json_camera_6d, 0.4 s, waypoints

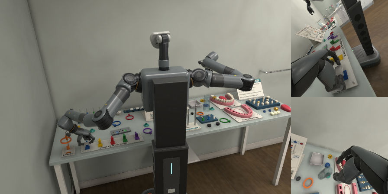R 509 -159 1753, 3 92 40, 22 -40 89, 17, tips 17 23 124, 26 69 125, 6 44 75, -13 40 67. L -404 324 1458, 7 91 40, -90 23 -37, 19, tips 17 -22 108, 26 -70 109, 6 -45 65, -13 -42 58. Base. Camera 1754, -4 -92 -40
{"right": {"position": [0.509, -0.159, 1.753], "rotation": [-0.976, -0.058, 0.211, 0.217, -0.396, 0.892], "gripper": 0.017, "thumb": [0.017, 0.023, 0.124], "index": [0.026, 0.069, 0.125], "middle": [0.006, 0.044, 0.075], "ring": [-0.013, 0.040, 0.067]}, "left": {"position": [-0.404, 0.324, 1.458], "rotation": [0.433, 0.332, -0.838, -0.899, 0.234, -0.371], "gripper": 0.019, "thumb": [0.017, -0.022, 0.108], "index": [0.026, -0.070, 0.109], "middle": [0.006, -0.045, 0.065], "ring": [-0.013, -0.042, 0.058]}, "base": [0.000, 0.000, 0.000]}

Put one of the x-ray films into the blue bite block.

{"right": {"position": [0.509, -0.159, 1.753], "rotation": [-0.976, -0.058, 0.211, 0.217, -0.396, 0.892], "gripper": 0.016, "thumb": [0.017, 0.023, 0.124], "index": [0.026, 0.068, 0.125], "middle": [0.006, 0.044, 0.075], "ring": [-0.013, 0.040, 0.066]}, "left": {"position": [-0.404, 0.329, 1.462], "rotation": [0.425, 0.333, -0.842, -0.902, 0.230, -0.365], "gripper": 0.003, "thumb": [0.018, -0.025, 0.107], "index": [0.026, -0.065, 0.107], "middle": [0.006, -0.045, 0.065], "ring": [-0.013, -0.041, 0.059]}, "base": [0.000, 0.000, 0.000]}
